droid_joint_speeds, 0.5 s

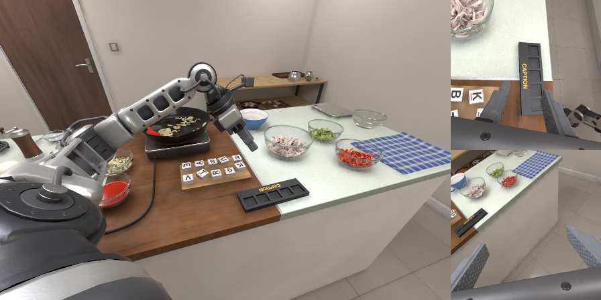R joints 1 76 70 142 -67 93 33, 277 -279 347, 75 34 -57, 38 -92 -4, 110. L joints 46 69 -25 106 -86 81 -13, 469 303 177, 40 -45 -80, -68 -73 7, 44. Torso joints 437. Base. Head 43 33. Camera 105 61 430, 62 57 -54, 68 -73 0

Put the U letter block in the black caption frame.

[0.00, 0.00, 0.00, 0.00, 0.00, 0.00, 0.00, 0.00, -0.02, -0.07, -0.25, -0.60, -0.49, 0.02, 0.04, 0.60, 0.000, 0.000, 0.000, 0.000, 0.00, 0.00]
